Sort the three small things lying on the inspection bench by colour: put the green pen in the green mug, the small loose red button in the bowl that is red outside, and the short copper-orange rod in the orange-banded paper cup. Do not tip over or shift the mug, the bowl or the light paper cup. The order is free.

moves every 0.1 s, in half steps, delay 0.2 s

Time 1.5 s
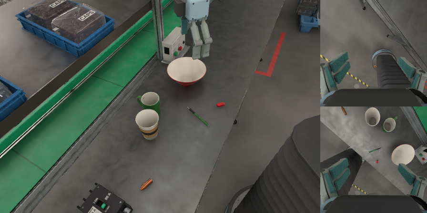C550 R514588384500600500473500596120e573524395 L510640219500600500473500596120e566599235

hold
R502502503
R504512512500500497500
R511528530499500493500
R519550546499502488500
R527572563499502486500
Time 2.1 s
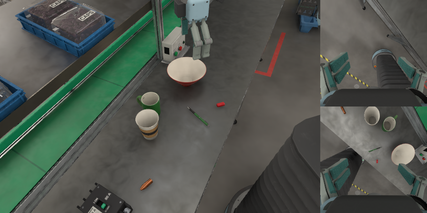C550 R515592388503600499473502596120e572526398 L510640219500600500473500596120e566599235

R536594571499500483500
R547614572498500481500
R554628565498500478500
R562642553500498477500
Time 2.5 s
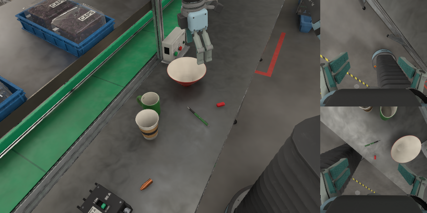C550 R522609401513599496474507596120e573543413 L510640219500600500473500596120e566599235

R565646538500496477500
R569650519500496480500
R567640504499498483500e525640521
R564630488499496486500
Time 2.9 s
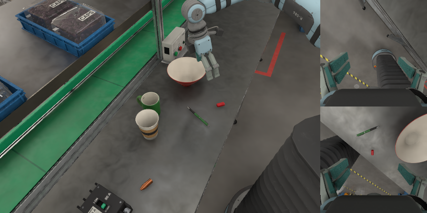C550 R535639409528596494474514595120e576571424 L510640219500600500473500596120e566599235

R558612480500496487500
R549590474500498490500
R536566474499498493500
R525542480499498496500
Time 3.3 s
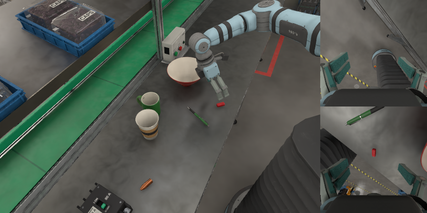C550 R546663406537593493473518595120e582596424 L510640219500600500473500596120e566599235

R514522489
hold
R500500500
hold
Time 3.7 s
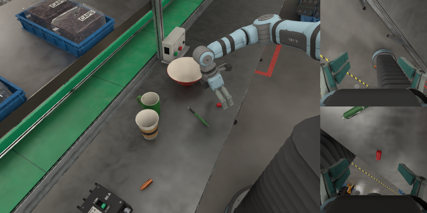C550 R550669403539592493473519594120e584602422 L510640219500600500473500596120e566599235

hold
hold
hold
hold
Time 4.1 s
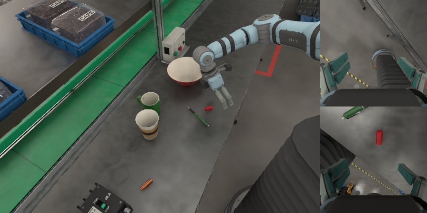C550 R550669403539592493473519594120e584602422 L510640219500600500473500596120e566599235

hold
R488500497504500505460
R474498493506502511460
R459498489509502518460
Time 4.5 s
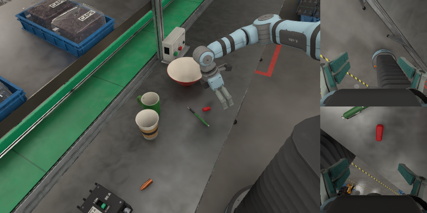C550 R549669403538592494473518595117e584603422 L510640219500600500473500596120e566599235

R450498488511502524460
R447498488511502524460
R453498489510502523473
R464498490508502517500
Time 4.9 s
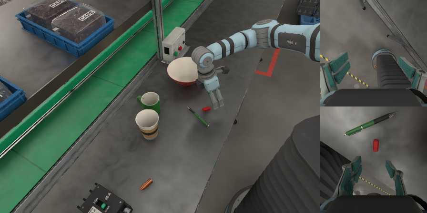C550 R539668401524597500472507596051e582607420 L510640219500600500473500596120e566599235

R477498493506500513500
R489500496
hold
hold
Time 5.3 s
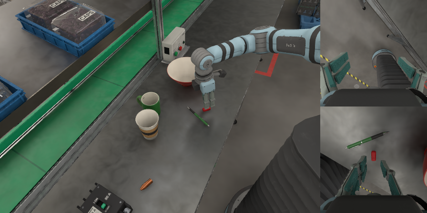C550 R534668400515599504473500596037e581610418 L510640219500600500473500596120e566599235

hold
R503518500
R504538502
R506546501
R506544501
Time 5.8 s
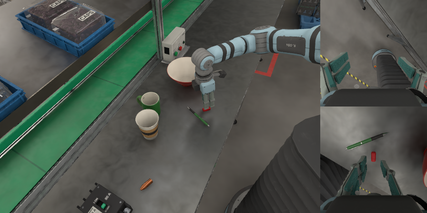C550 R534671400515599504473500596037e582613417 L510640219500600500473500596120e566599235

R503532500
R503520500
hold
hold
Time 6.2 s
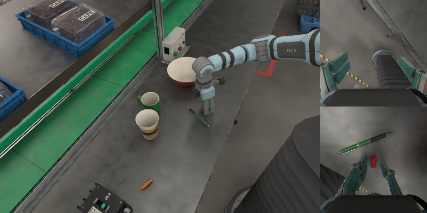C550 R535679400515599504473500596038e584618414 L510640219500600500473500596120e566599235

R500500500
R500500500500500500473
hold
hold
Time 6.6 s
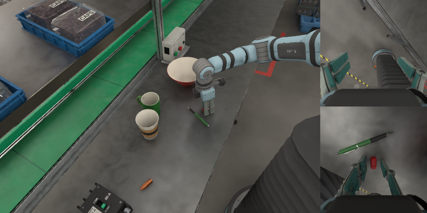C550 R535679400515599504473500596034e584618414 L510640219500600500473500596120e566599235

hold
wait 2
R500500500500500500495
R500500500500500500504
hold
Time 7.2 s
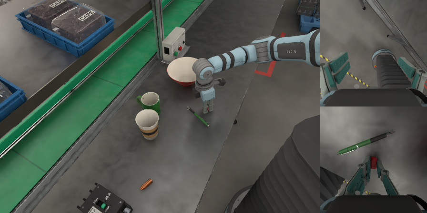C550 R535679400515599504473500596015e584618414 L510640219500600500473500596120e566599235

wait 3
R500486500
R497470502500502500500
R489450511503510500500
R481438525504518502500
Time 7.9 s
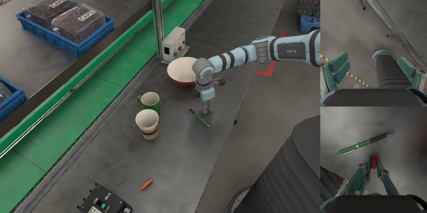C550 R535678400515599504473500596015e583616416 L510640219500600500473500596120e566599235

R473438539505524503500
R467442552505530503500
R466446560507534505500
R467446564508536507500
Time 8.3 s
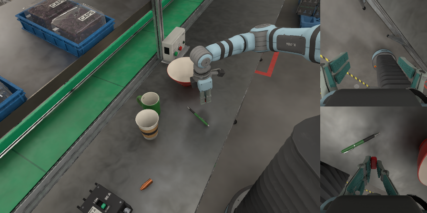C550 R530664407514599505489497599015e580605420 L510640219500600500473500596120e566599235

R469454568509534508500
R470462572509534508500
R473474575510534510500
R475484578509534511500
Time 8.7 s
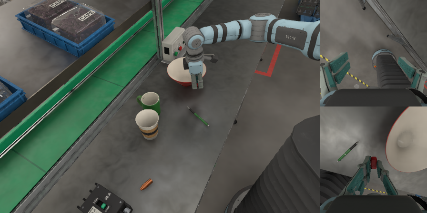C550 R523654421511599506514493599015e577598421 L510640219500600500473500596120e566599235

R478492581510534513500
R479498580510534513500
R484502574509530511500
R488504566509526511500
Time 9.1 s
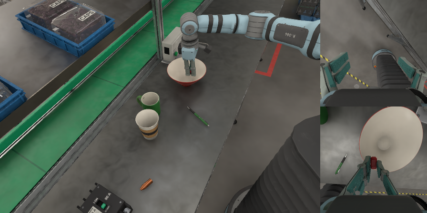C550 R519652438506600508539491592015e574597420 L510640219500600500473500596120e566599235

R491506550509520508500
R493506533508514507500
R495502517
hold
